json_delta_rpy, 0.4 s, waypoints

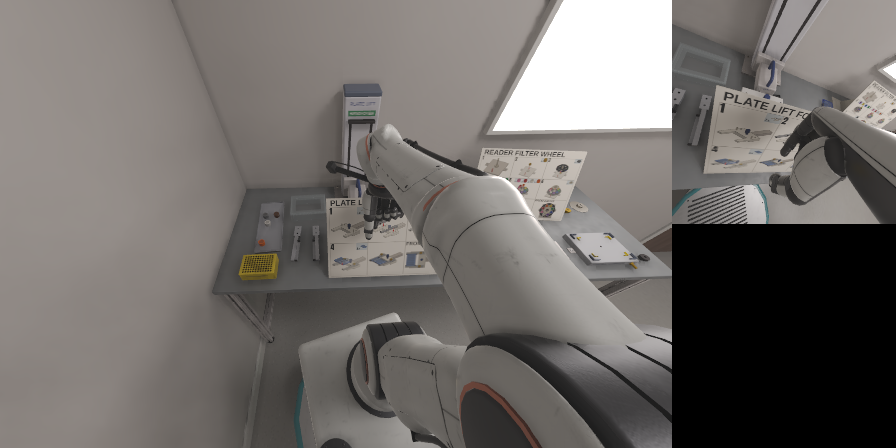R 391 -107 245, -25 15 -95, 68 -67 -29, 20, tips 22 37 176, 21 97 178, 9 61 105, -14 57 94, -31 55 85. Base. Camera 13 131 767, 62 -20 -76, -31 -95 0

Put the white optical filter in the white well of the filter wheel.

{"arm": {"position": {"x": 71.5, "y": 131.2, "z": 25.2}, "rotation": {"roll": -8.9, "pitch": 2.2, "yaw": 1.8}, "grip": 0.14, "thumb": {"thumb_x": 0.0, "thumb_y": 0.2, "thumb_z": 0.0}, "index": {"index_x": -0.2, "index_y": -0.6, "index_z": -0.1}, "middle": {"middle_x": -0.1, "middle_y": 0.2, "middle_z": 0.3}, "ring": {"ring_x": -0.1, "ring_y": 0.3, "ring_z": 0.1}, "little": {"little_x": 0.3, "little_y": 0.0, "little_z": 0.1}}, "base": {"forward": 0.1, "left": 0.1, "turn_left": 0.0}}
